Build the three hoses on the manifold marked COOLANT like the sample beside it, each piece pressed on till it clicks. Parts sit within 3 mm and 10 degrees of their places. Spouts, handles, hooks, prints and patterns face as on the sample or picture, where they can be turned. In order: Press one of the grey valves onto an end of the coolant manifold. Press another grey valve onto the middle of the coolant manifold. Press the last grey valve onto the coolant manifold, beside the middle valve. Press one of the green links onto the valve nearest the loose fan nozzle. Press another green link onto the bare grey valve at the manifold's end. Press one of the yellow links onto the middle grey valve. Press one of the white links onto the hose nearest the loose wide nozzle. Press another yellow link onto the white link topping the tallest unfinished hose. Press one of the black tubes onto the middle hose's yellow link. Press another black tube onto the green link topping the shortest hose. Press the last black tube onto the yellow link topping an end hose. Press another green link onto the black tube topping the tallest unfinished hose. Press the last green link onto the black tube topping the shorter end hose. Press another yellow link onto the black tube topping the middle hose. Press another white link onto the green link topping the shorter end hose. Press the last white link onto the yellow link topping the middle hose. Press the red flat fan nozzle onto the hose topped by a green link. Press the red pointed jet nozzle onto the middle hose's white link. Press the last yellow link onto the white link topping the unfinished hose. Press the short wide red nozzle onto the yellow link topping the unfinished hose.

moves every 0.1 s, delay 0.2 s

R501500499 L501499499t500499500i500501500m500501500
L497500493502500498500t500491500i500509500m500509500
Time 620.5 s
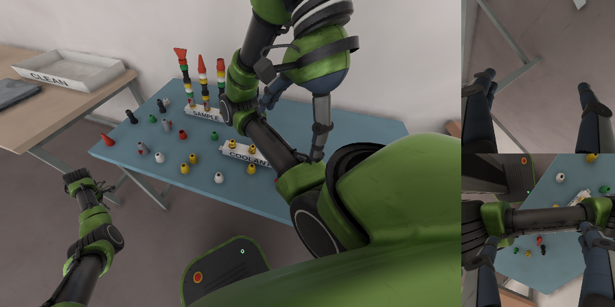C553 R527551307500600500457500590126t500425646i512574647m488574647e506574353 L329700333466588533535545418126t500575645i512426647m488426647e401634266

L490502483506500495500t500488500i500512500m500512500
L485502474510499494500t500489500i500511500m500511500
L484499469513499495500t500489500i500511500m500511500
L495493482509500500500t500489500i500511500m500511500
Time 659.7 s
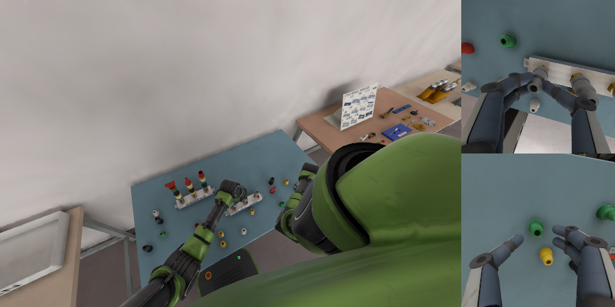C553 R612733363489599492420487441046t500468645i512531646m488531646e556656287 L504721329484598489585520550012t500513641i512485645m488482645e459653250

R501516499m500489500 L500498499t500501500i500499500m500499500
R500519499t500511500i500489500m500489500 L499489498t500502500i500498500m500498500
R500517499t500504499i500497499m500497499 L497478498t500503500i500497500m500497500
R500510499t500517493i500487495m500486495 L488466494t500503500i500497500m500496500
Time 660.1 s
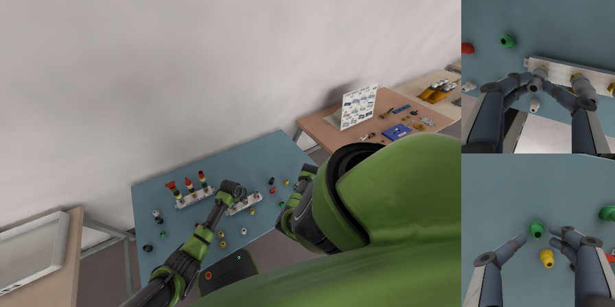C553 R612736363489599492420486441027t500477645i512522646m488521646e557655288 L504721329484598490585519550016t500515642i512483645m488481646e459653250

Rt500502500i500499500m500499500 L476464488t500512502i500489501m500490500
Rt500514495i500489497m500488496 L461477482500500499500t500513503i500489501
R499498498t500525487i500480492m500478491 L450493478t500511503
R496490498t500535477i500470485m500469484 L443509476t500506502i500495501m500496501
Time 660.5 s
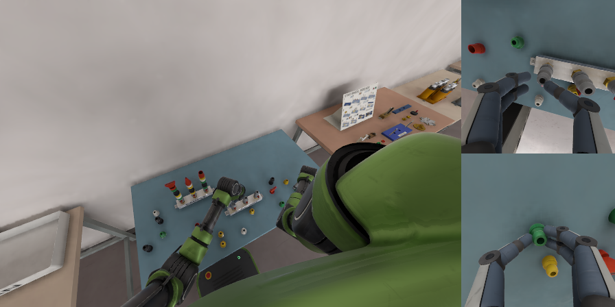C553 R612740363489599492420487441017t500483644i512517645m488518646e558655289 L499711327484598490585519550030t500522643i512477646m488474646e455655244

R492479498t500533479i500472486 L441517476500501500500t500503501
R479469495 L441521476501501500500
R465466491t500531482 L441522476t500501500i500499500
R452467487t500531481i500472486m500469484 L441521477501501500500t500501500
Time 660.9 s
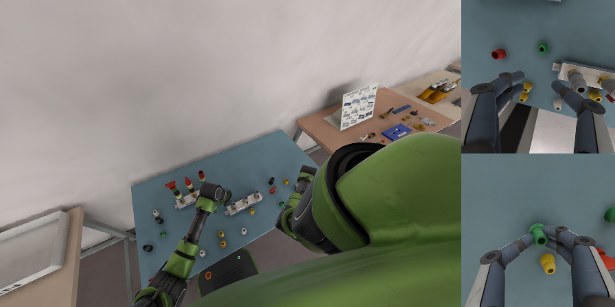C553 R609734363490599492420487441013t500486642i512515645m488517645e555656286 L478714318485598490585518549044t500531645i512470647m488469647e447658232

R444469486 L440520478
R440471485 L440518478500501499500
R439473485500500501500 L439517479500501499500
R439473485 L439515479501502499500
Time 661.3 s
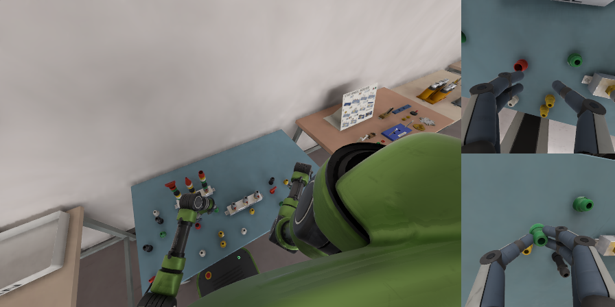C553 R594725359490599492420487441013t500486642i512515645m488517645e547659275 L459721312486599491586517549045t500532645i512469647m488469647e444659222

R439473485 L439514479
R440473485 L439511478501502500500
R440473485 L438509479
R439474486t500530482 L437507479501502500500
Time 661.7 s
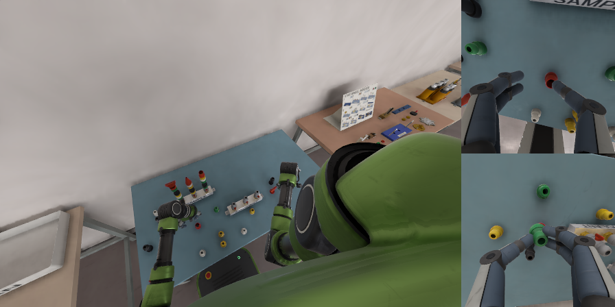C553 R573715354490599492420487441013t500486642i512515645m488517645e543659263 L438726305488599492587515547045t500532645i512469647m488469647e445659216

R440476486 L438506480
R444483487 L444506481500502500500
R452492488 L452505484
R466503492 L464506488
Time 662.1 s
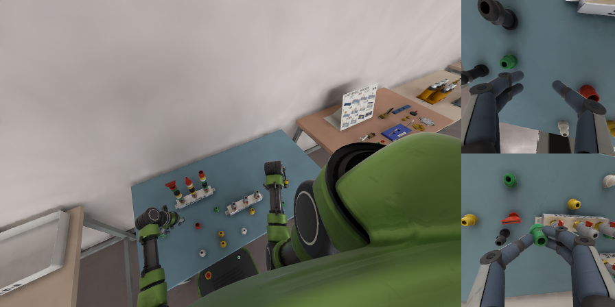C553 R552706350490599492420487441013t500486642i512515645m488516645e544658257 L416729298488599494588513546045t500532645i512469647m488469647e445659218

R480510494 L476507492500501501500
R491510497t500528484i500474487m500471486 L487505495
Rt500523489i500478490m500475489
Rt500520492i500481492m500478491
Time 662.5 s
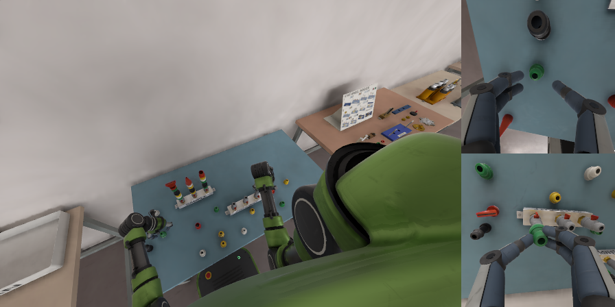C553 R541707347490599492420487441013t500486642i512515645m488516645e546658256 L404732294488599494589513544045t500532645i512469647m488469647e444659221

Rt500520491 L500500499500500500500
R501500499
R501501499t500523489
R501504500501500500500t500525488i500480491m500477490
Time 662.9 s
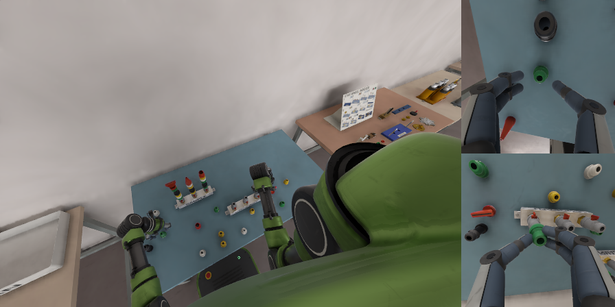C553 R540708347489599492420487441014t500484643i512514645m488516645e546658256 L403732294488599494589513544045t500532645i512469647m488469647e444659221

R502509500m500477489
R502512500
R502514500
R501515500
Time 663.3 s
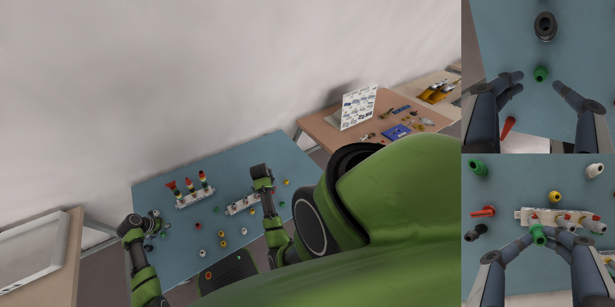C553 R540710347489599493420487441013t500484643i512514645m488516645e546658256 L403732294488599494589513544045t500532645i512469647m488469647e444659221

R501516500
R502517500
R502516499
R502517498t500529483i500477490m500475489
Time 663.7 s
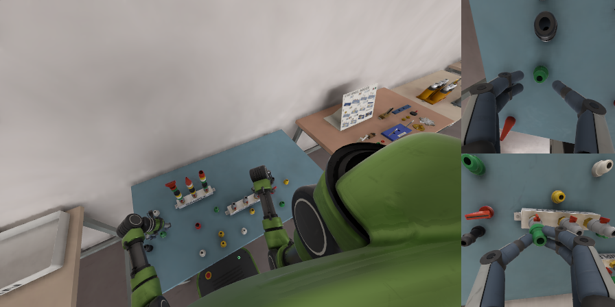C553 R541715348489599493420487441013t500485643i512514645m488516645e546658256 L403732294488599494589513544045t500532645i512469647m488469647e444659221

R502517498t500532480i500474488m500472487
R501513499t500534477i500471486m500469485
R501507499
R501501499
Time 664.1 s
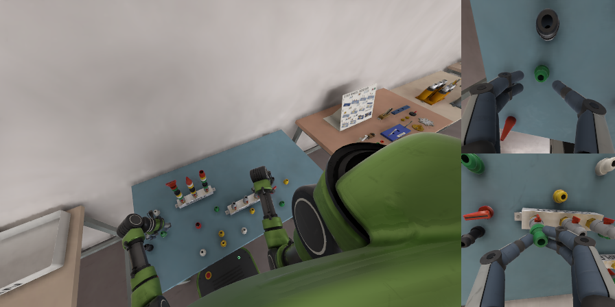C553 R542717349489599494420487441012t500486642i512515644m488517645e546658258 L404732295488599494589513544045t500532645i512469647m488469647e444659223

R501496499500500499500m500468484
R501495499
hold
hold
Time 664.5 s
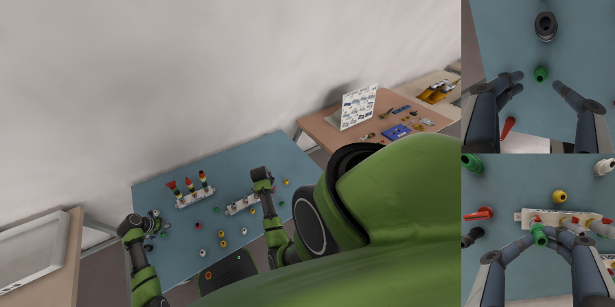C553 R541716347489599493420487441012t500486642i512515645m488517645e546658255 L403732294488599494589513544045t500532645i512469647m488469647e444659221

hold
R501498499t500519491i500484494m500483494 L502509499t500492500i500509500m500509500
Rt500501500i500499500m500499500 L503519500t500488500i500512500m500513500
R501489500t500499500i500501500m500501500 L502523500t500488500i500513500m500513500
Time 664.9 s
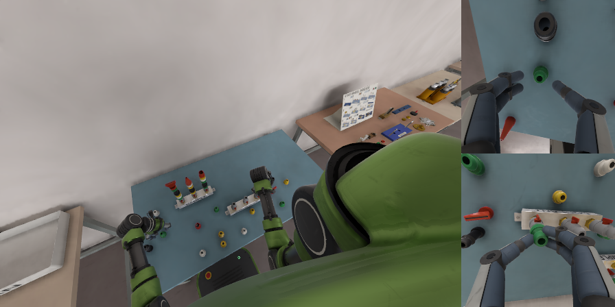C553 R541716347489599493420487441012t500486642i512515645m488517645e546658255 L403732294488599494589513544045t500531645i512469647m488469647e444659221

R505479502t500498500i500502500m500502500 L501520500t500496499i500504499m500504499
R518474509t500497499i500503499m500503499 L501512499t500483493i500515495m500515495
R533480515t500491501i500509500m500508500 Lt500497499i500503499m500503499
R546495522t500487502i500512501m500511501 Lt500483493i500514495m500515495
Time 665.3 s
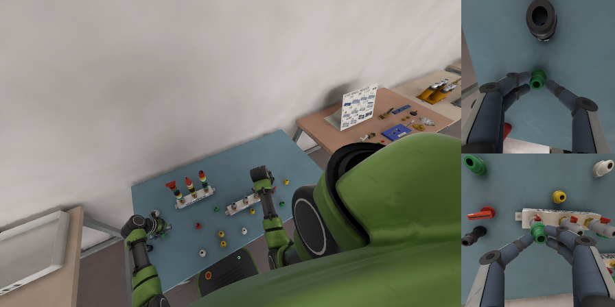C553 R542711348489599493420488441017t500484643i512517645m488519646e545658256 L404739294488599494589513544022t500520645i512481646m488481647e443659222

R553509526t500488502i500511501m500509501 L501499500t500471484i500525489m500525489
R557520528t500492502 L503491500t500464476i500531484m500531484
R557524528t500496501 L508481501500501500500t500466478i500529485
R557526528500500499500t500498501 L522476504t500469481i500527486m500529485
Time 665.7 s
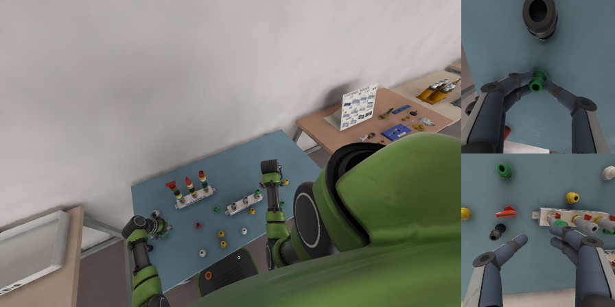C553 R560711357489599493420487441042t500471645i512529646m488529647e544659265 L404739294488599494589513544013t500515643i512485645m488484646e443659222

R557526528m500501500 L538476507500501500500t500470483i500527487m500529486
R557527528t500499500 L550479510500501500500m500528486
R555527527500500500500 L556481513501501500500t500471483
R549526524 L557481515501501500500i500526487
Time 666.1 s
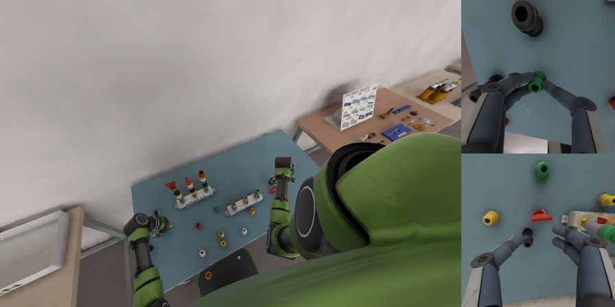C553 R578719366489599492420487441044t500469646i512530646m488530647e547658279 L413732296488599494589514543013t500514642i512485645m488484646e446659217

R541524520 L557480517
R528522514 L556479518500501499500t500472484
R517518508 L553479517
R508511503 L537485511
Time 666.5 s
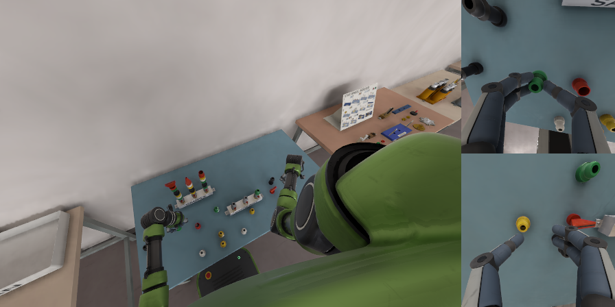C553 R594729375488599492420486441045t500468645i512530646m488531647e554655291 L432726302487599494590514542013t500515642i512485645m488484646e445659214

L518492505
hold
L500499499
hold
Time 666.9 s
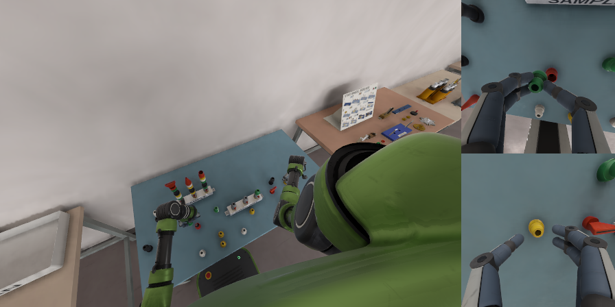C553 R597733376489599492420486441045t500468645i512530646m488531647e555654293 L444721306488599494590514541013t500515642i512485645m488484646e444659216

L501499499
L509497503
L519495507
L531492512500500501500
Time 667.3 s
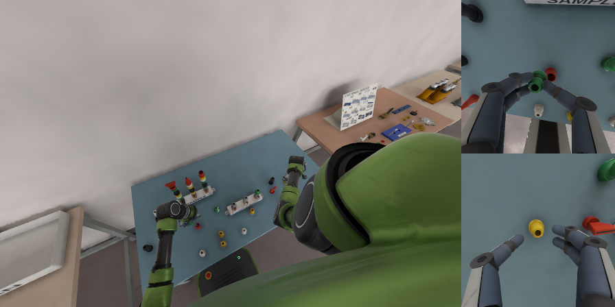C553 R597733376489599492420486441045t500468645i512530646m488531647e555654294 L445721306488599494590513542013t500515642i512485645m488484646e444659216

L541489515
L548487517500500501500
L552485519500499501500
L553485519500499501500
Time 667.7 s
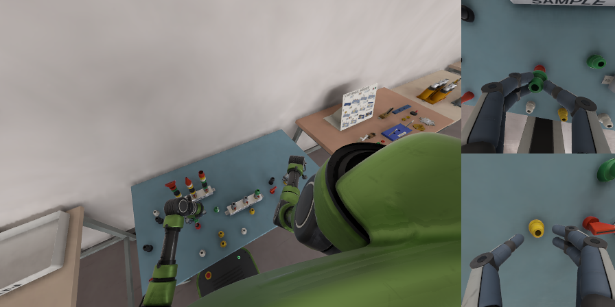C553 R597733376489599492420487441045t500468645i512530646m488531647e555654294 L456718310487599494590515541013t500515642i512485645m488484646e444659221

L554485519499499501500
L554485519
L554485520500499501500
L553485520500499501500
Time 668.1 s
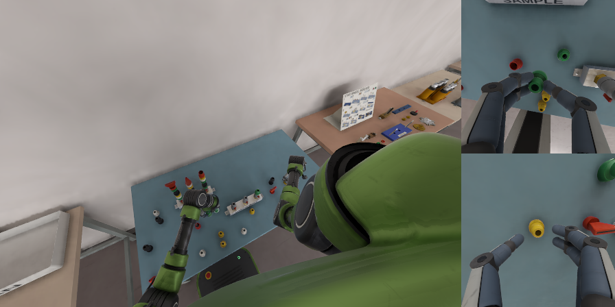C553 R597733376489599492420487441045t500468645i512530646m488531647e555654293 L475713318485599493589517542013t500515642i512485645m488484646e447658232

L553486519
L548489517500500501500t500472485
L542493514
L531499510500500500500
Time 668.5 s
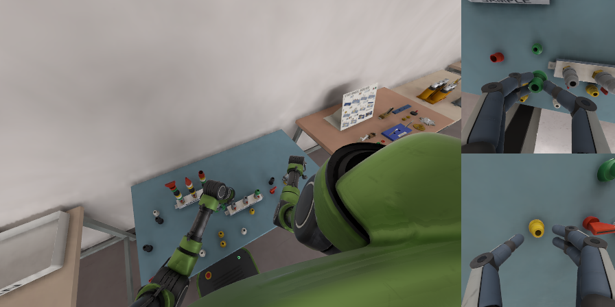C553 R597733376489599492420486441045t500468645i512530646m488531647e555655293 L496708326483598492588519543013t500515642i512485645m488484646e454655243

L520504506
L509505502
Lt500473486
hold
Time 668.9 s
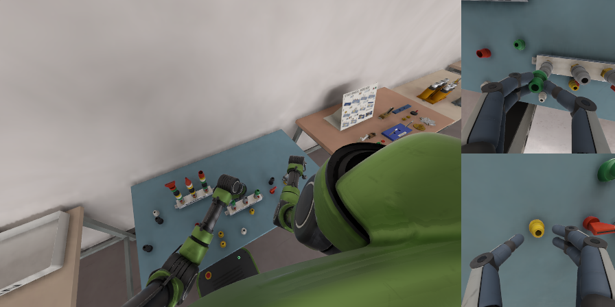C553 R597733376489599492420486441045t500468645i512530646m488531647e555655293 L504708328482598492588519543013t500515642i512485645m488484646e458653248

hold
L499503500501500498500t500470483i500528486m500530484
L499508500501499497500t500467480i500530484m500532482
L499512500501499497500i500530483
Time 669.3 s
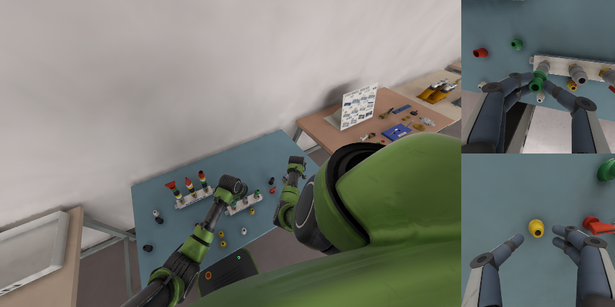C553 R597733376489599492420486441045t500468645i512530646m488531647e555655293 L505709329483598492588519543013t500515643i512485645m488484646e459653249

L499514499501500498500
L499515499
L500516499m500533481
L500516499
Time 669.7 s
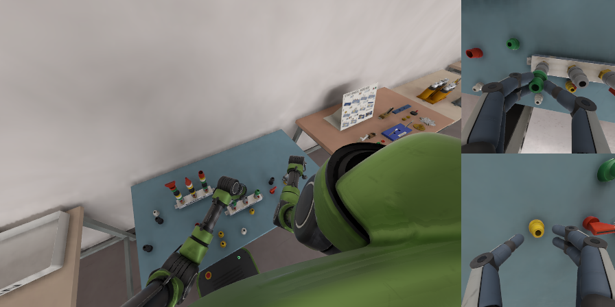C553 R597733376489599492420486441045t500468645i512530646m488531647e555655293 L504713329486599493589516544013t500515643i512486645m488485645e458653248

L501515500
L500516498
Lt500466478i500530485m500531484
L499512498
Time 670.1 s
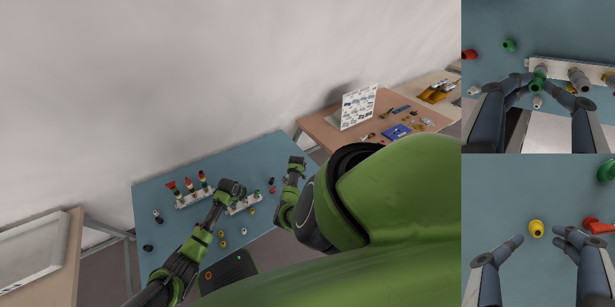C553 R597733377489599492420487441045t500468645i512530646m488531647e555655294 L505716330486599494589515544012t500514642i512485645m488484645e458653250

L498507498
L498501498
L498496498
L499496498
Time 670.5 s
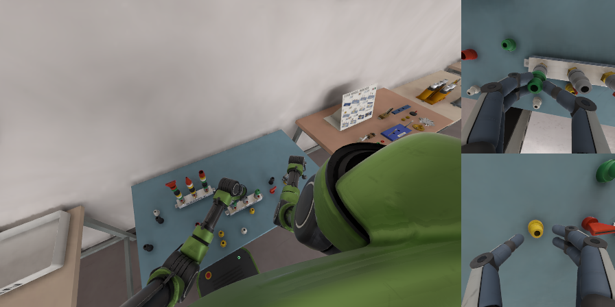C553 R597733377489599492420487441045t500468645i512530646m488531647e555655294 L505716330486599493589516543012t500513641i512485645m488483645e459653250

L499496498
hold
hold
hold
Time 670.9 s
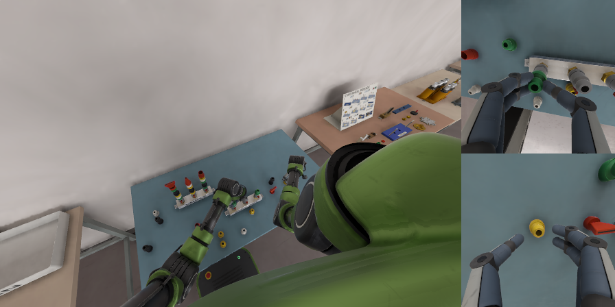C553 R597733376489599492420486441045t500468645i512530646m488531647e555655293 L504716329486599493589516543012t500514642i512485645m488484645e458653248

R499508499t500504500i500497500m500496500 L500498499t500473485i500524489m500525489
R499517499500500499500t500512500i500489500m500488500 Lt500490496i500508497m500509497
R499521499m500488500 L499489499t500501500i500499500m500499500
R499518499t500511500i500489500m500489500 L497478498500499500500t500502500i500498500m500498500
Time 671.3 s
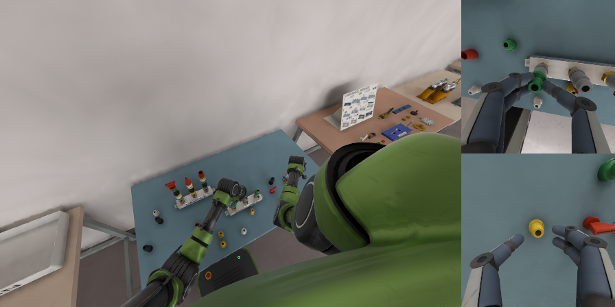C553 R597734376489599492420486441042t500470645i512529646m488529647e555654294 L505716329486599493589516543013t500514642i512485645m488484645e458653248

R499511498t500505499i500497500m500496499 L485467493500497500500t500502500i500497500m500497500
Rt500518493i500486496m500486495 L471467485500495500500t500505500i500493500m500494500
Rt500503499i500498500m500497499 L455477478500494500500t500512502i500487501m500489501
R499498498t500513495i500489497m500488496 L446488474500494500500t500512503m500490501
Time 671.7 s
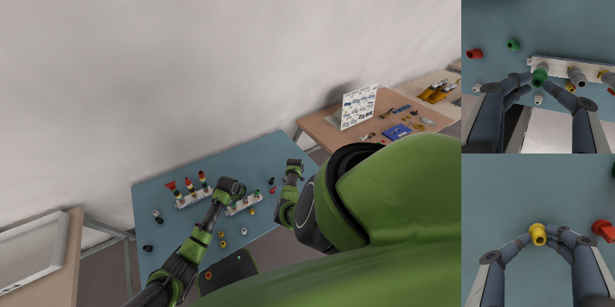C553 R597740376490599492420487441017t500483644i512518646m488517646e555654295 L500707327486599493588515546020t500518643i512481646m488480646e455655245

R499488498t500522489i500482493m500480492 L441499472500494500500t500510502m500492500
R496477498t500521490i500483493 L440506472500495500500t500506501i500496500m500496500
R488465494t500520491m500483493 L440510472500496500500
R477459488t500518492i500485494m500483494 L440511473500496500500
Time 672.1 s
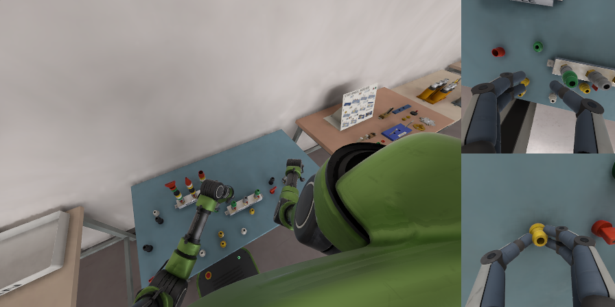C553 R597737376490599492420487441014t500485644i512516646m488516646e555654294 L481705319488599493584514552042t500530645i512471646m488470646e448658232

R465458481 L440513474m500499500
R457460476t500520491i500483493m500482493 L439514476500497501500
R451465473t500522489i500482492m500480491 L439514478
R448469472 L438515481
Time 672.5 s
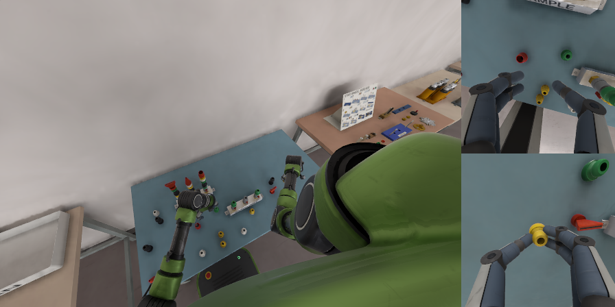C553 R588725372490599493420488441014t500485644i512516646m488516646e549657283 L462708311488599492582514555045t500531645i512469646m488470646e444659219

R447472472t500521490m500480492 L438515485
R447472472 L437514489
R447472472 L436514494500501500500
R447472472 L436512499500502500500
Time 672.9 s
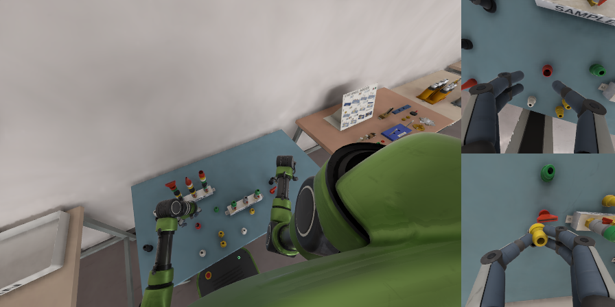C553 R571714363490599493420488441014t500485644i512516646m488516646e544659271 L441714306488599492581514556045t500531645i512469646m488469646e445659215

R446472472 L436511505
R446473472 L436509511500503501500
R446475471 L438508518500504501500
R445479471 L439507523500505501500
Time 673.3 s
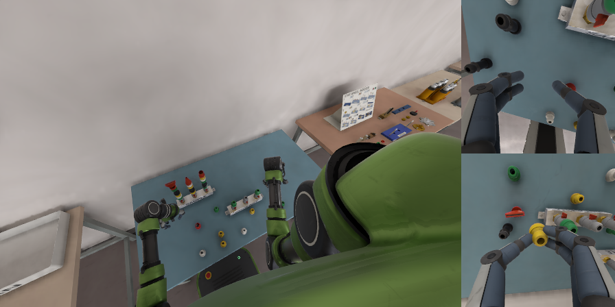C553 R552704353490599493420488441014t500485644i512516646m488516646e544659261 L418718306489599492582513555045t500531645i512469646m488469646e443659223

R445488471t500520491i500483493m500481492 L442509528500505501500
R446499472 L446512531500505500500
R457515477 L456517529500505500500
R470527483 L466522525501505500500
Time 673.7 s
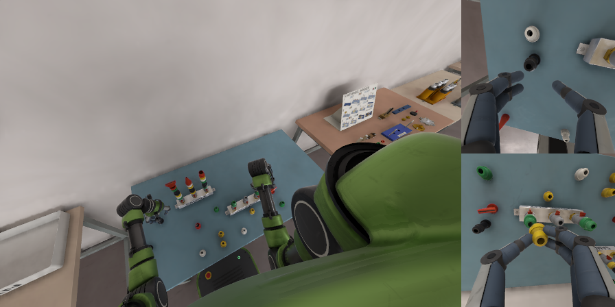C553 R531698342491599493420488441014t500485644i512516646m488516646e548658255 L395722316488599493586514549045t500531645i512469646m488469646e433656239

R484530490 L480522516501504501500
R493525494 L489519509501503501500
R498515498t500514495i500487495m500486495 L497512503
Rt500513495i500489495m500487495
